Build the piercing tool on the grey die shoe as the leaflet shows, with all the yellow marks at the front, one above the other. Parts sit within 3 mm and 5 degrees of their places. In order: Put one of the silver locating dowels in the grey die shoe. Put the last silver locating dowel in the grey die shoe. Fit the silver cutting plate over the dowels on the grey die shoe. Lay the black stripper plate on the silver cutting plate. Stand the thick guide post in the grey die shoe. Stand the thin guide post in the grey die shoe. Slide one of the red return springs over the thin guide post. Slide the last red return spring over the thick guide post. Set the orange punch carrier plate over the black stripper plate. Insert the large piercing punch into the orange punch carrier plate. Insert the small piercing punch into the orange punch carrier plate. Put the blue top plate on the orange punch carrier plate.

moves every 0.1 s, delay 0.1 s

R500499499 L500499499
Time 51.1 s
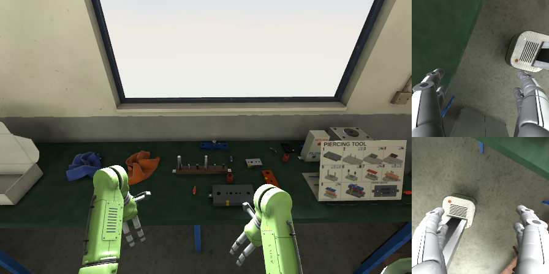C536 R543671328495600501588503547126t518426647i518574647m482574647r482426647e547637255 L434671349504600506543504410126t518574647i518426647m482426647r482574647e444628272 E487535

E509509
E528530
E547552
E553559
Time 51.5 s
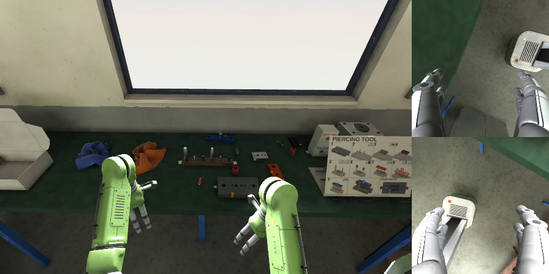C540 R549669326495600502591504541126t518426647i518574647m482574647r482426647e549635253 L442670353504600505537503407126t518574647i518426647m482426647r482574647e447627276 E490539

E541544
hold
hold
hold
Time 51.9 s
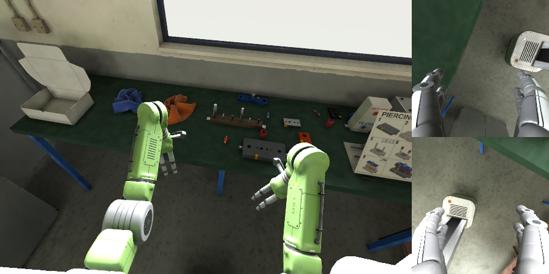C550 R564666318496600502597504525126t518426647i518574647m482574647r482426647e552631247 L463666364505600505521503402126t518574647i518426647m482426647r482574647e455623286 E500550

hold
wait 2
R504504520t500502500i500498500m500498500r500502500 L489504496500499500500t500498500i500502500m500502500r500498500
R511506541500499499500t500508500i500492500m500492500r500508500 L477510492500498501500t500492500i500508500m500508500r500492500
R521499545501494492500t500512500i500488500m500488500r500512500 L466516488499497502500t500488500i500512500m500512500r500488500
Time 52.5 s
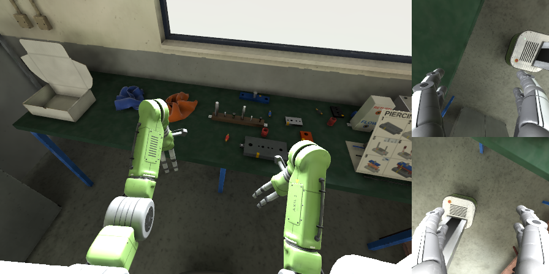C550 R566666322496600502597504525126t518426647i518573647m482573647r482427647e553632250 L462666364505600505521503402126t518574647i518426647m482426647r482574647e455623287 E500550

R531490539501488485500t500511500i500489500m500489500r500511500 L457520484499496502500t500489500i500511500m500511500r500489500
R536485531501485480500t500508499i500490499m500490499r500511499 L453522479499496502500t500491500i500511500m500511500r500489500
R538484524501484478500t500506500i500489500m500489500r500511500 L453521476499496502500t500494500i500511500m500511500r500489500
R538482521500483478500t500505500i500489500m500489500r500511500 L455521473499496503500t500496500i500511500m500511500r500489500
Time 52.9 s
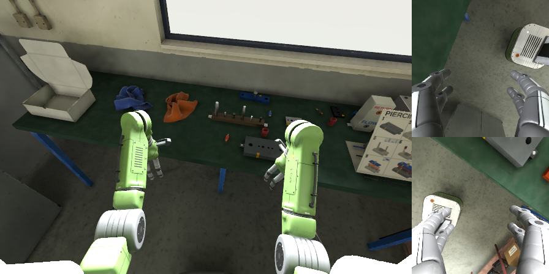C550 R578664338514599503591486538104t518440647i518560647m482560647r482440647e556630265 L445675356502600503526503403104t518560647i518440647m482440647r482560647e449628278 E500550

R538481521499483478500t500506500i500488500m500488500r500512500 L456522472499496503500t500495500i500511500m500511500r500489500
R536479520498483477500t500507500i500489500m500489500r500511500 L458523471498495503500t500494500i500511500m500511500r500489500
R534477520497483477500t500508500i500489500m500489500r500511500 L460523470498495503500t500492500i500511500m500511500r500489500
R532475520496483477500t500508500i500488500m500488500r500512500 L462523468498496503500t500491500i500512500m500512500r500488500
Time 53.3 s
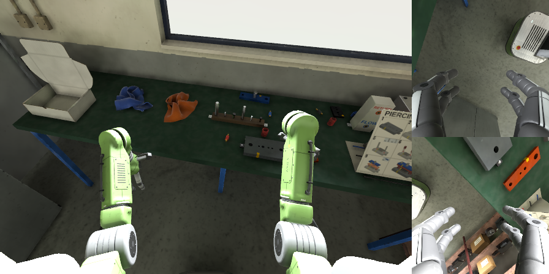C550 R595656349543590508571461559083t518447647i518546647m482546647r482454647e556629273 L426685345499600502532502405085t518554647i518453647m482453647r482547647e445633270 E500550

R530473520495484477500t500509500i500488500m500488500r500512500 L464524466498496503500t500491500i500512500m500512500r500488500
R527470519495484477500t500509500i500488500m500488500r500512500 L465524463498495502500t500491500i500512500m500512500r500488500
R524469518495484477500t500509500i500488500m500488500r500512500 L467523462498495502500t500492500i500505500m500505500r500495500
R521468518494485477500t500511500i500488500m500488500r500512500 L469523461498495503500t500490500i500505500m500505500r500495500
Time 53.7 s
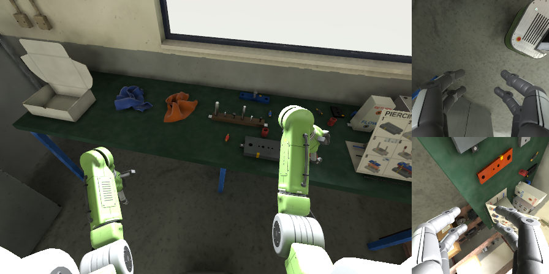C550 R609645358567573515539448576060t518457647i518533647m482533647r482467647e556628277 L410695331496600499539500408061t518543647i518466647m482466647r482534647e444637261 E500550

R518466520493485477500t500512500i500488500m500488500r500512500 L471524458498495503500t500488500i500503500m500503500r500497500
R514465520493486477500t500512500i500494500m500494500r500506500 L474525457498495502500t500495499i500510498m500510498r500490498
R511465520492486477500t500512500i500495500m500495500r500505500 L477525457497495502500t500479494i500532488m500532488r500468488
R508464520492487476500t500506499i500498499m500498499r500502499 L480525455497495502500t500497500i500501500m500501500r500500499
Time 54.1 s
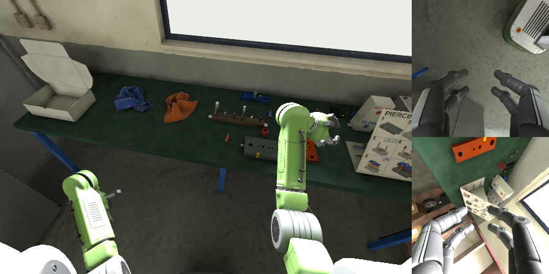C550 R617630367583550525504450586033t518471647i518520647m482520647r482480647e556627280 L397706313494600496545499411043t518531647i518472647m482472647r482528647e445641253 E500550

R504465519492487477500t500512496i500480492m500480492r500520492 L482525454497496502500i500492502m500492502r500508502
R501465519492488477500t500502500i500499500m500499500r500501500 L485525453497495502500i500483505m500483505
R498465519492488477500t500503501i500502501m500502501 L487525453497495502500
R494466519491489476500t500501500i500501501m500501501r500499501 L491526452497495502500
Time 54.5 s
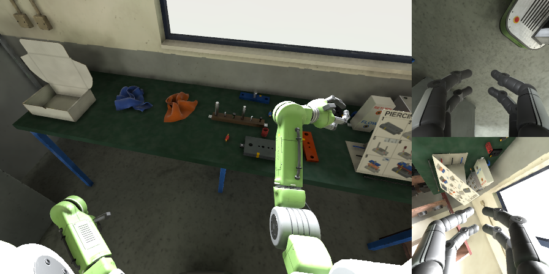C550 R620614376590523537472466590010t518483644i518509643m482509643r482491643e556627282 L389717293492599491552496415036t518527647i518475646m482475646r482525646e448643246 E500550

R491467519491489476500t500518492i500476488m500476488r500524488 L493526451497495502500
R487468519491489476500t500501501i500502501m500502501r500497501 L496526452496495502500
R485469518491490476500i500508503m500508503 L500527452496495501500
R482471518491491476500t500492504 L504528451496494501500
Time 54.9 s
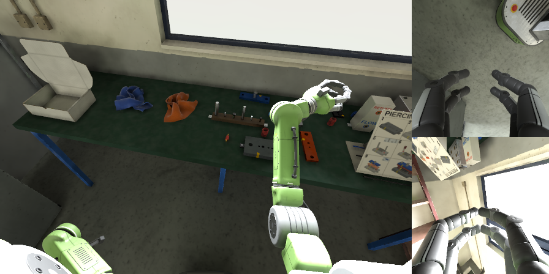C550 R616599386587498550450492586000t518490643i518503641m482506643r482494643e555627282 L385729272491599486558494419039t518528647i518473646m482473646r482528647e453645242 E500550

R479472517491491476500 L506528452496494501500
R476475516491491476500t500499500r500498500 L509528453496494501500
R473477516492492476500 L512528454496494500500
R470479516492492476500 L516529455496494500500
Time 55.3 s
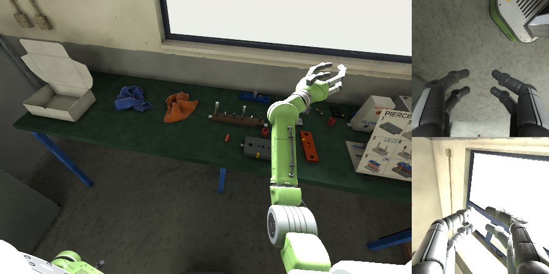C550 R606586394575477562442524578018t518482647i518517647m482517647r482483647e554627283 L388741252493598481565490425039t518528647i518472646m482472646r482528647e457646240 E500550

R469481516491492475500 L519529457496495500500
R467485514491492475500 L522530459496495500500
R466488513492492475500 L524530461496494500500
R464491513492493475500 L528530463496494499500
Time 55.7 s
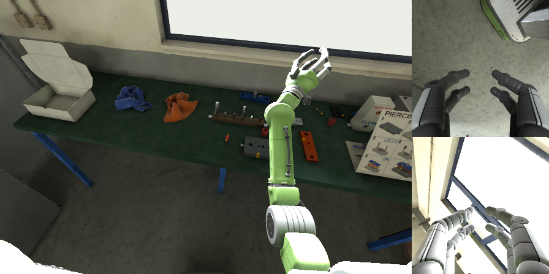C550 R592578402555462574449555566019t518482647i518517647m482517647r482483646e553627283 L396754233495597475571486431039t518528647i518472646m482472646r482528647e460647241 E500550

R462494512492493475500 L530530466496494499500
R461496511493493475500 L525524474496495499500
R461498509493493475500 L518517482497496499500
R459500507494493474500 L510509490
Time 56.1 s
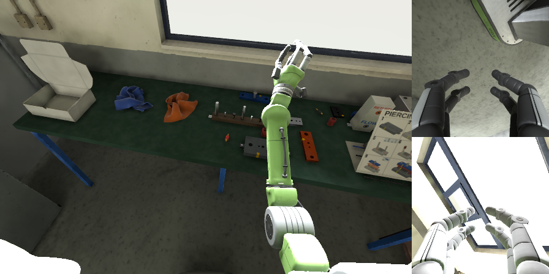C550 R575575408531455584468578554019t518482647i518517647m482517647r482483646e553628283 L408766219499596470577481438039t518528647i518472646m482472646r482528647e458648243 E500550

R459503506494493474500
R459505504495493474500
R459507502496492474500
R459509500497492474500
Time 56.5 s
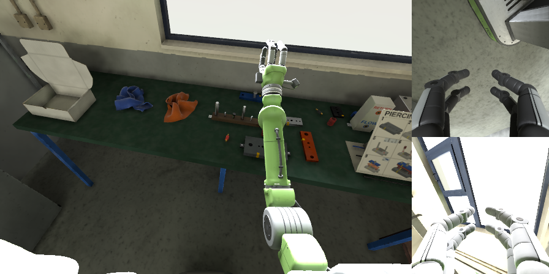C550 R556577412505456590496589544019t518482647i518517647m482517647r482483646e552629282 L411769216500595469578480440039t518528647i518472646m482472646r482528647e457648243 E500550

R458511499498492474500
R458513497499492474500
R459514495500491474500
R461517493500491474500
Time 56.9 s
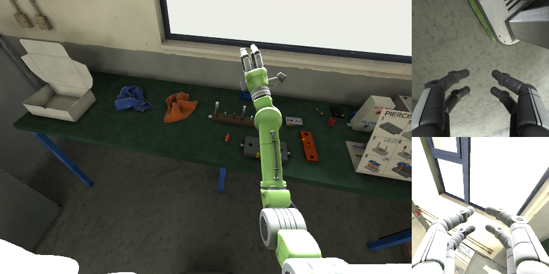C550 R536582412479462590527587542019t518482647i518517647m482517647r482483646e551633283 L411769216500595469578480440039t518528647i518472646m482472646r482528647e457648243 E500550

R462520492500491475500
R464524492499491475500
R466529492498492474500
R470534492497492474500
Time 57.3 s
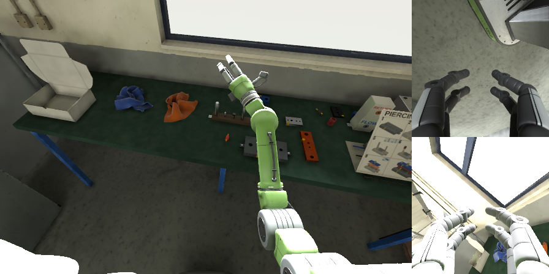C550 R519592409455476586552572547019t518482647i518517647m482517647r482483646e550635283 L411769216500595469578480440039t518528647i518472646m482472646r482528647e457648243 E500550

R474537492496492474500
R478539492494492474500
R481542491493493474500
R486543491493494475500
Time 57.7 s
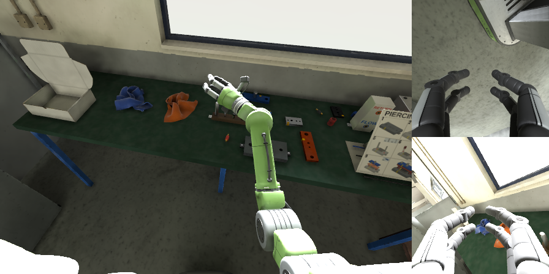C550 R507609406441502581571550550019t518482647i518517647m482517647r482483646e548634283 L411769216500595469578480440039t518528647i518472646m482472646r482528647e457648243 E500550

R489544490493494475500
R492544489492494475500
R494544489492494474500
R496541489492494475500
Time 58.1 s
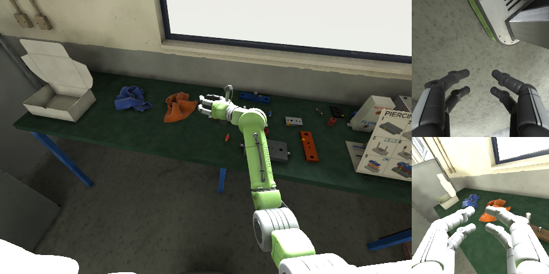C550 R501629402441533574581526553019t518482647i518517647m482517647r482483646e547634283 L411769216500595469578480440039t518528647i518472646m482472646r482528647e457648243 E500550

R496538489492494476500e492498506
R498529491493495480500e492499507 Le498499500
R499520493495496486500
R500509496497498492500
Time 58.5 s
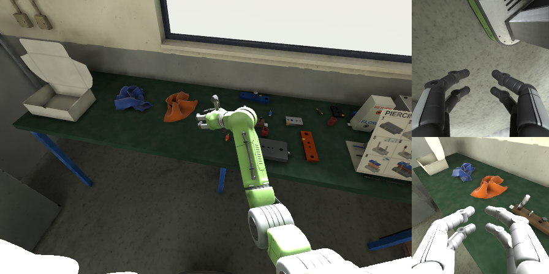C550 R500647398451559564581504558019t518482647i518517647m482517647r482483646e544633285 L411768216500595469578480440039t518528647i518472646m482472646r482528647e457648243 E500550

R500503497
hold
hold
hold
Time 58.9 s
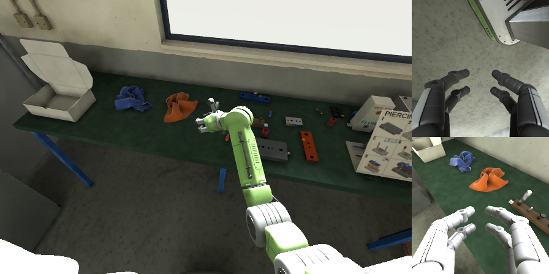C550 R500650397454564561580500560019t518482647i518517647m482517647r482483646e543633286 L411769216500595469578480440039t518528647i518472646m482472646r482528647e457648243 E500550

hold
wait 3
B502498500
B509493501
B519485503
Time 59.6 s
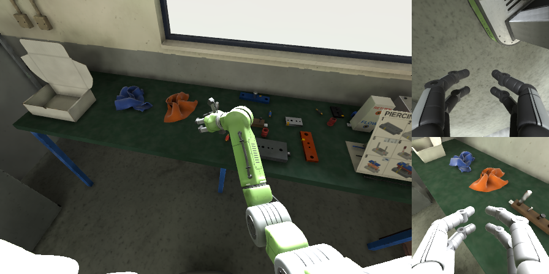C550 R500649397454564561580500560019t518482647i518517647m482517647r482483646e543633286 L411769217500595469578480440039t518528647i518472646m482472646r482528647e457648243 E500550

B528477504
R505503504 B536470505
B543464506
B547460506
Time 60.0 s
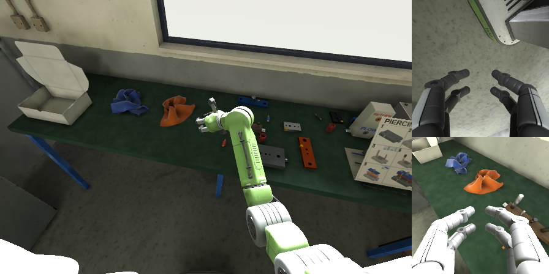C550 R501649397455564562580499560019t518482647i518517647m482517647r482483646e544633288 L412769218501595469578480440039t518528647i518472646m482472646r482528647e459648244 E500550

B548460506
B549460507
B548461507
B543464506
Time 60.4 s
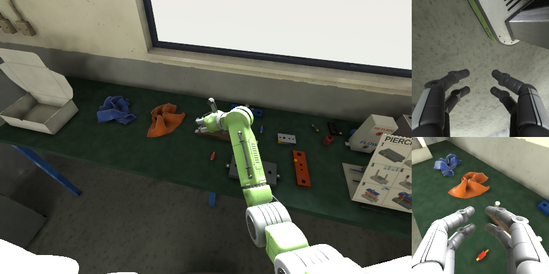C550 R499650397454564561580500560019t518482647i518517647m482517647r482483646e542633286 L410769216500595469578480440039t518528647i518472646m482472646r482528647e456648242 E500550

B537469505
B530475504
B522482503
B512490502
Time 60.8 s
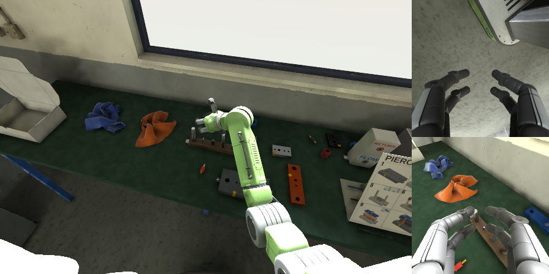C550 R499650396454564561580500560019t518482647i518517647m482517647r482483646e541633284 L410768215500595469578480440039t518528647i518472646m482472646r482528647e455648241 E500550

hold
hold
hold
hold
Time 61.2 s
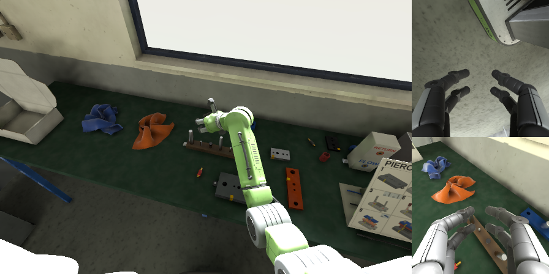C550 R499649396454564561580500560019t518482647i518517647m482517647r482483646e542633285 L410769216500595469578480440039t518528647i518472646m482472646r482528647e456648242 E500550

hold
hold
hold
hold
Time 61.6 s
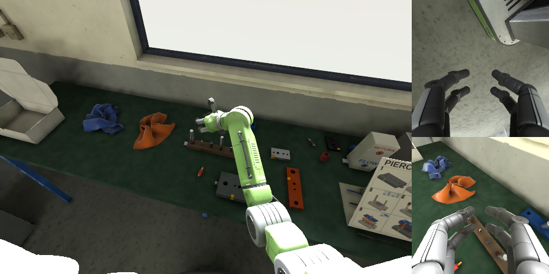C550 R500650397454564561580500560019t518482647i518517647m482517647r482483646e543633286 L411769217500595469578480440039t518528647i518472646m482472646r482528647e457648243 E500550

hold
hold
R499510499
R499524501
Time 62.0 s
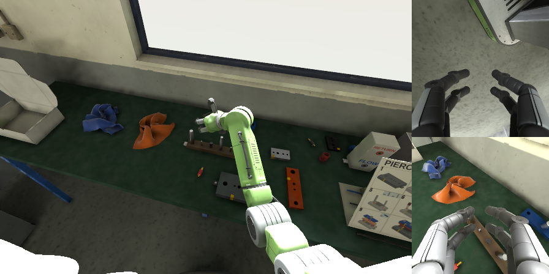C550 R500649397454564561580500560019t518482647i518517647m482517647r482483646e543633286 L411769217500595469578480440039t518528647i518472646m482472646r482528647e457648243 E500550

R497538501
R496546501
R496546500
R496540501
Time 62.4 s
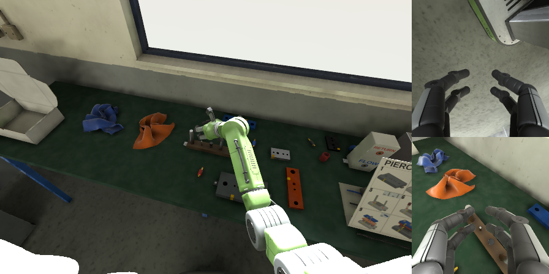C550 R498665397454565561580500560019t518482647i518517647m482517647r482483646e542635284 L411769216500595469578480440039t518528647i518472646m482472646r482528647e457648243 E500550

R495532503
R495526505
R496519504
R498513502
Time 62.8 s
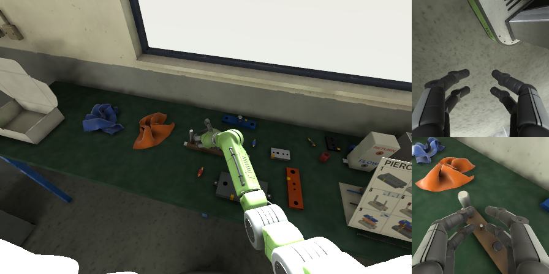C550 R496680399454564561580500560019t518482647i518517647m482517647r482483646e542635286 L411769216500595469578480440039t518528647i518472646m482472646r482528647e457648243 E500550

R500506500
hold
hold
hold
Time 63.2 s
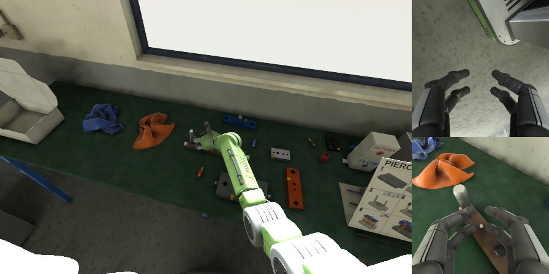C550 R495683400454564561580500560019t518482647i518517647m482517647r482483646e541635286 L411769216500595469578480440039t518528647i518472646m482472646r482528647e457648243 E500550

R501499500t500503500i500498500m500498500r500502500
R501500501500499501500t500504498i500495498m500495498r500505498
Rt500502500i500498500m500498500r500502500
Rt500504500i500496500m500496500r500504500
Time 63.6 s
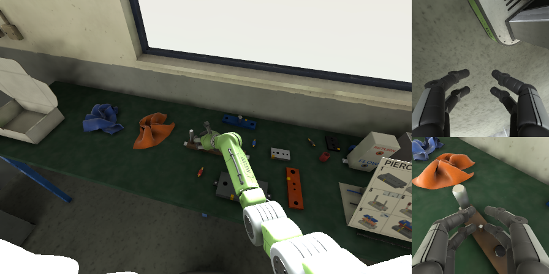C550 R496684400453564561580501560013t518485646i518514646m482514646r482485646e541634287 L411769216500595469578480440039t518528647i518472646m482472646r482528647e457648243 E500550

Ri500497501m500497501
Rt500504500i500496500m500496500r500504500
Rt500504500i500495500m500495500r500504500
Rt500504500i500495500m500495500r500504500
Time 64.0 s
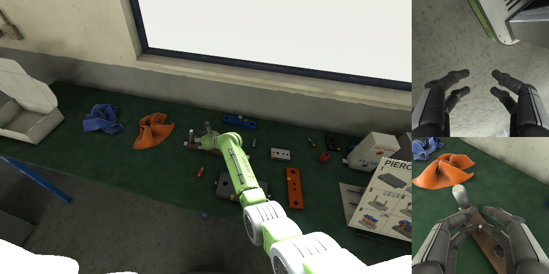C550 R495684400453564561580501560006t518489646i518511646m482511646r482488646e541634287 L411769216500595469578480440039t518528647i518472646m482472646r482528647e457648243 E500550

R501499499t500504500i500495500m500500501r500499500
Rt500504500i500495500m500501500r500499500
Rt500502499i500496498m500494497r500505498
Rt500508496i500488494m500484493r500515494
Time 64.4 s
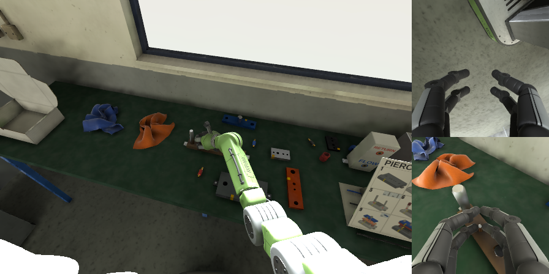C550 R496684400453564561580501560000t518493647i518507647m482511647r482488647e541634287 L411769216500595469578480440039t518528647i518472646m482472646r482528647e457648243 E500550

R500496499i500487493m500483493r500516494
R500492499t500501499i500497498m500494498r500506498
R501488499
R501487498500501500500i500498499
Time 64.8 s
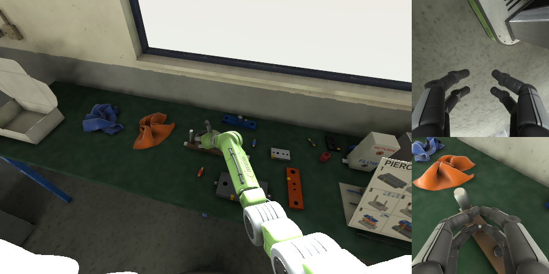C550 R495681400453564561580501560000t518493646i518506646m482509647r482489647e541634287 L411769216500595469578480440039t518528647i518472646m482472646r482528647e457648243 E500550

R501486492500502500500i500498499
R502486483500504500500
R503489468500508500500
R505491454500512500500i500497499
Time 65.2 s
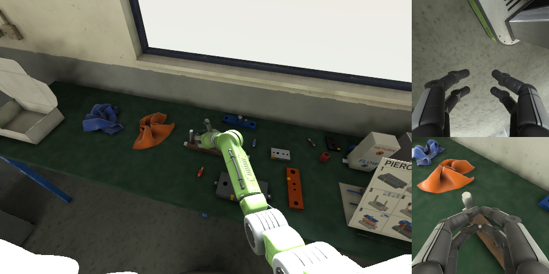C550 R496676395456564563583500556000t518493646i518506646m482509647r482489647e542636282 L411769216500595469578480440039t518528647i518472646m482472646r482528647e457648242 E500550

R508493446500514500500
R512494446500514500500
R518495449500515500500
R524497452500515500500
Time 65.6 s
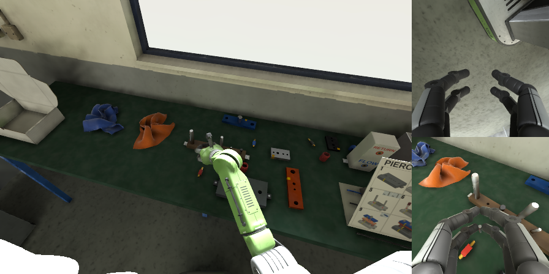C550 R501673374470564571592500539000t518493646i518506646m482509647r482489647e545644261 L411769217500595469578480440039t518528647i518472646m482472646r482528647e457648243 E500550

R529499455500515500500
R534500458500515500500
R539500463500515500500
R543502467500515500500
